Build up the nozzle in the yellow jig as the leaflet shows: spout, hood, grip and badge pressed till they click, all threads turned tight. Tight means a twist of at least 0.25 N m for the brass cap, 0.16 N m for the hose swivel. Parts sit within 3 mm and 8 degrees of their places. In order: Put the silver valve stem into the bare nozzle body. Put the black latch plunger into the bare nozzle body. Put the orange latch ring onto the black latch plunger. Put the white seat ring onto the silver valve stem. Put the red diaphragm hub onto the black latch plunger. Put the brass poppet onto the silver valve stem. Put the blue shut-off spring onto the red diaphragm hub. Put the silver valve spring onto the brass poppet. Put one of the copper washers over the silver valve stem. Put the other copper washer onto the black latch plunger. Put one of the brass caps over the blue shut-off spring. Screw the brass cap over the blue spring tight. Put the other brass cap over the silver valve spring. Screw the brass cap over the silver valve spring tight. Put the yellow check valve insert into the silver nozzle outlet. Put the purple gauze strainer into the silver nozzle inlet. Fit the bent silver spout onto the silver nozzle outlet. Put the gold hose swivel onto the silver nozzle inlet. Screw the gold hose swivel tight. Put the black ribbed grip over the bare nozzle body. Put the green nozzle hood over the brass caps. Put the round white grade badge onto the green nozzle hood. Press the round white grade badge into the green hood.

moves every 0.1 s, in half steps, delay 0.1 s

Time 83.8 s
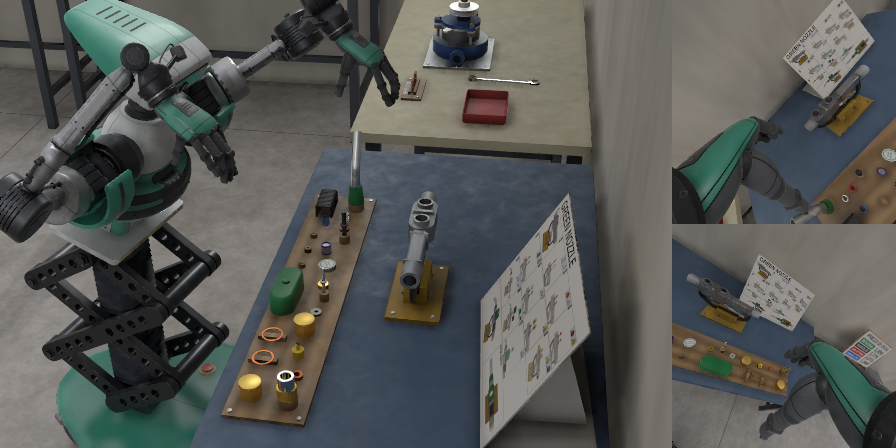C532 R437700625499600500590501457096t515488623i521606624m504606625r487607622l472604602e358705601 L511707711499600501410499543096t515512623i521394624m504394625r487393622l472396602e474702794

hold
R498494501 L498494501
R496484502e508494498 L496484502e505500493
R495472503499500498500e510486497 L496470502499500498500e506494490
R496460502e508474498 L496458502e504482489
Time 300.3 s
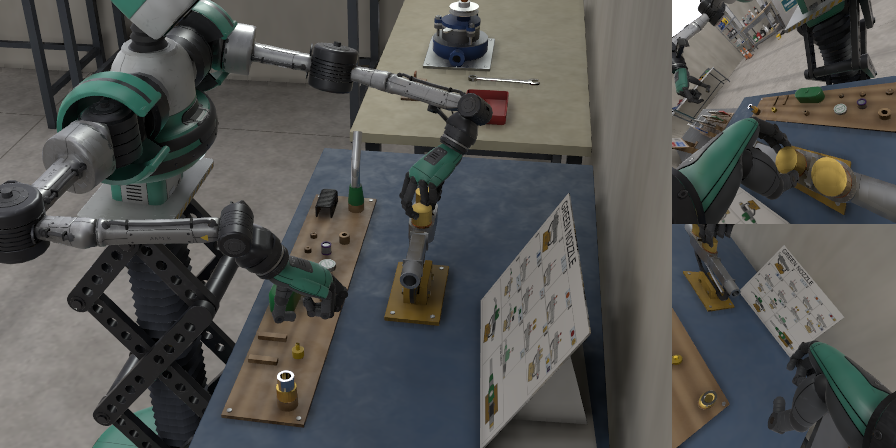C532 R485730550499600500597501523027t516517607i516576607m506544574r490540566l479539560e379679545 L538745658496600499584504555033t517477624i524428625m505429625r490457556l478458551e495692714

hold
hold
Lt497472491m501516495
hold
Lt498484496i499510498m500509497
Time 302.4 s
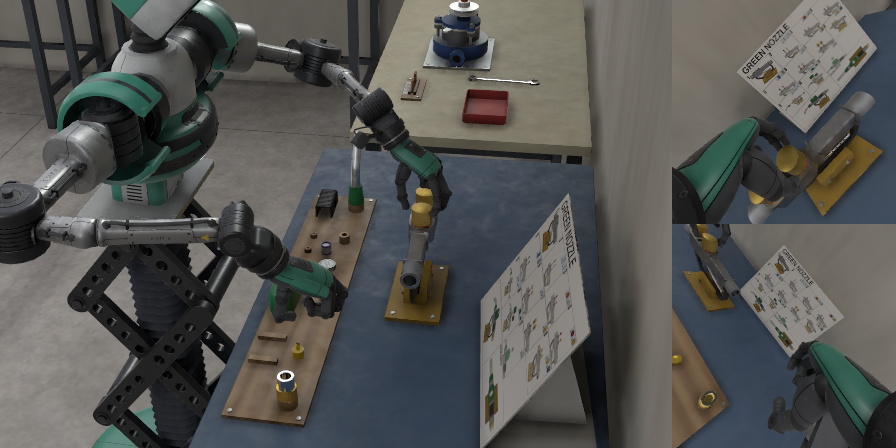C532 R485730550499600500597501523027t516517607i516576607m506544574r490540566l479539560e379679545 L537745659502600497407503535047t515484624i524422626m506422625r490459564l479461559e486705751

L498500498502454500500r500501501
hold
L498502502502498502500
L500500502
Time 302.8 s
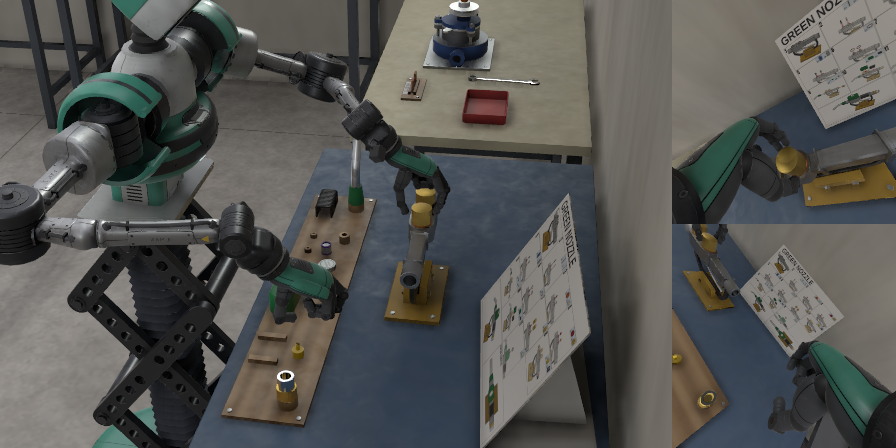C532 R485730549499600500597501523027t516517607i516576607m506544574r490540566l479539560e379679545 L537745658504600498400504495047t515484624i524422626m506422625r490460566l479461559e488708741

Li500501500
Lt500495500i500506500m500505500
L500500500500502500500
L500500502500504500500i500506500m500505500
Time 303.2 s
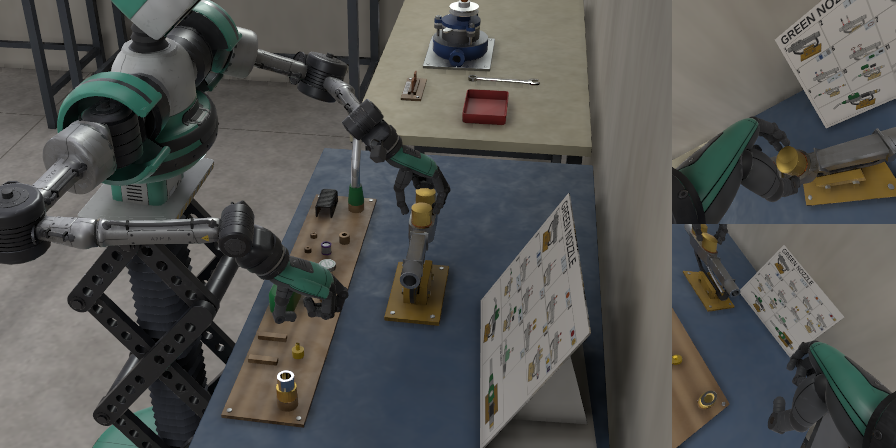C532 R485730549499600500597501523027t516517607i516576607m506544574r490540566l479539560e379679545 L537745658503600498400503495045t515483624i524424626m506423625r490460566l479461559e488708741

L498500502500508500500t500496500i500501499m500505500
L498500500500528500500m500505500
L498500500500554500500t499501500i499502500m499500500
L498500502500572500500t500490498i499509499m500505498r500500499l500500499e486480558
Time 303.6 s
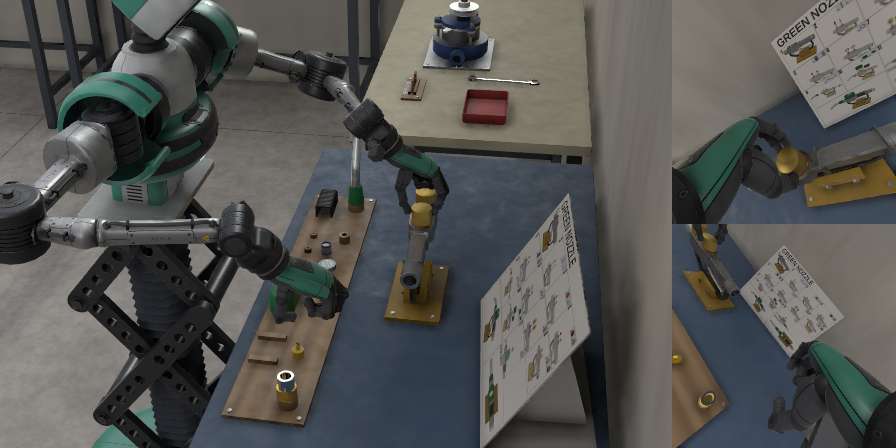C532 R485730549499600500597501523027t516517607i516576607m506544574r490540566l479539560e379679545 L537745659503600498400503509037t516479624i524426625m506428626r490460566l479461559e487707746

L498498502500578500500t501480495i499514498m500509497r500500497l500500497
L498498500500576500500t502476493i499516496m500512496
L498498500498572500500t501475493i498517496m500513496r500500497
L498498498498568500500t500473491i498519495m500513495r500500497l501499498
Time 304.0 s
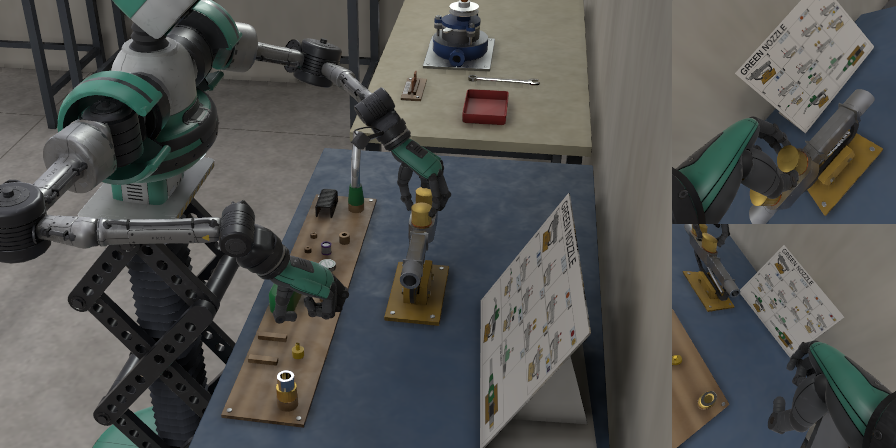C532 R485730550499600500597501523027t516517607i516576607m506544574r490540566l479539560e379678545 L537745659502600498415503553033t517476624i524427626m506429625r490460563l479461557e485704753

L498498498498566500500l501499498
L496498499500564500500r500500497l501499498
L495498497500564500500t496473491r500500497l500500498
L493496495500554500500t493474491m501511496l500500498
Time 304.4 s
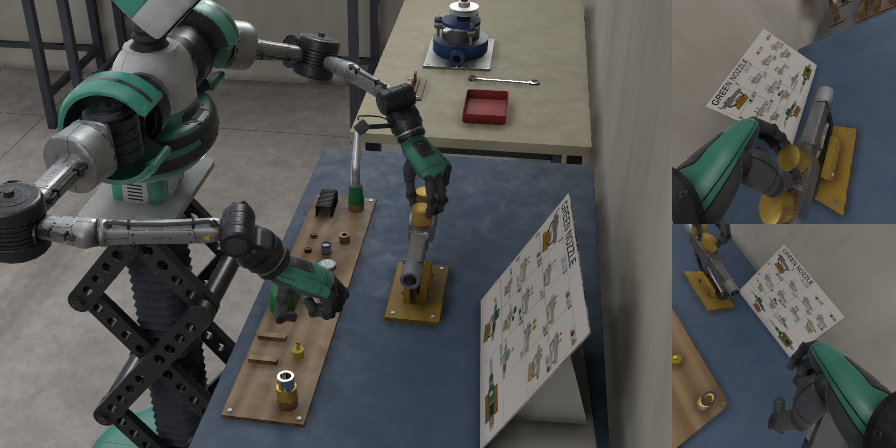C532 R485730550499600500597501523027t516517607i516576607m506544574r490540566l479539560e379678545 L538745659500600497447503585032t522475624i523426626m505431624r490460560l479460555e485702756

L496498499500488500500
Lt491474491i499521495m501509497r500499498l500499498
hold
L496498501
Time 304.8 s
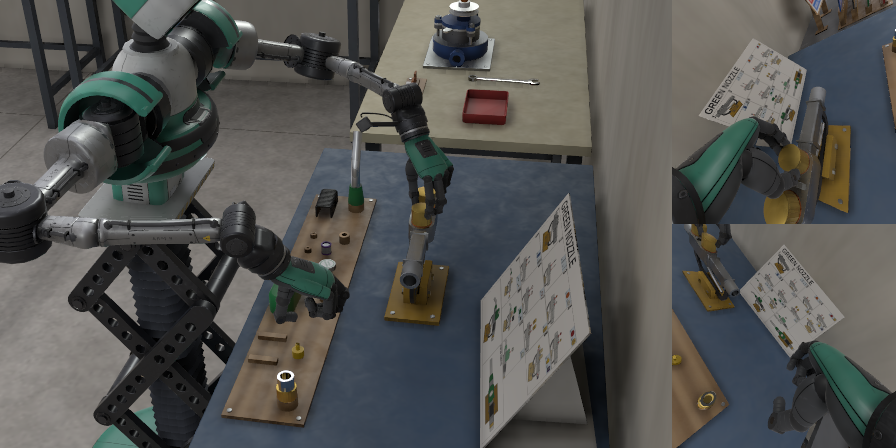C532 R485730549499600500597501523027t516517607i516576607m506544574r490540566l479539560e378678545 L538745659501600497451503587032t518475624i524426626m506431625r490460558l479459552e485701755

Lt494474491i498520495m500511496r499499499l500499499
Lt496481495i499514497m500507497r500499499
Lt498495499i500504499m500502499r500499500
Lt500501500i500499500m500499500r500501501l500501501
Lt500501500i500499500m500499500r500501501
